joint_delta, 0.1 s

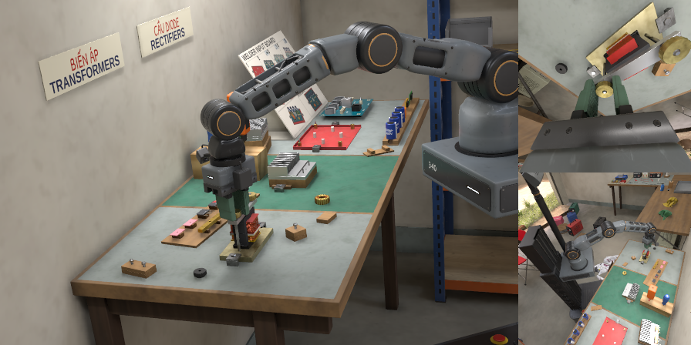R joints -6 63 47 0 70 -112, 680 64 102, 0 0 -100, -88 -47 0, 26. Torso joints 501. Base. Camera 948 1360 644, -23 -91 -33, -95 28 -10

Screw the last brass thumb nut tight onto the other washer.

R499502496500502616490 B500500500
